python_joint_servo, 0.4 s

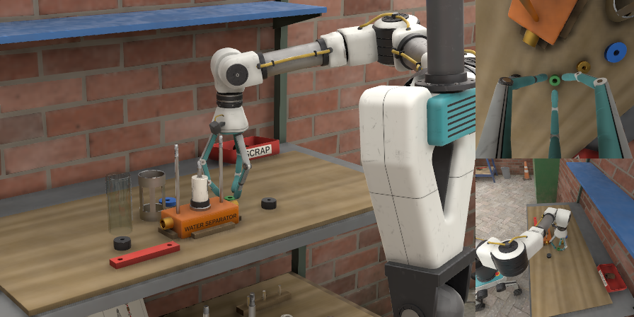R joints 105 46 -107 98 96 -79 62, 637 -257 41, 0 1 -100, 98 -22 0, 36, tips 0 -25 199, 21 12 199, -21 13 199. Torso joints 287. Base. Camera -491 1066 637, 61 -74 -29, -77 -64 -1
arm.servo_j([1.838, 0.807, -1.873, 1.704, 1.670, -1.381, 1.090])
arm.gripper.move(0.036)
arm.move_thumb(0.000, -0.025, 0.199)
arm.move_index(0.021, 0.012, 0.199)
arm.move_middle(-0.021, 0.013, 0.199)
torso.move(0.287)
base.move(0.000, 0.000, 0.000)

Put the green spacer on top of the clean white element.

arm.servo_j([1.812, 0.808, -1.878, 1.704, 1.648, -1.356, 1.093])
arm.gripper.move(0.037)
arm.move_thumb(0.000, -0.025, 0.200)
arm.move_middle(-0.022, 0.013, 0.199)
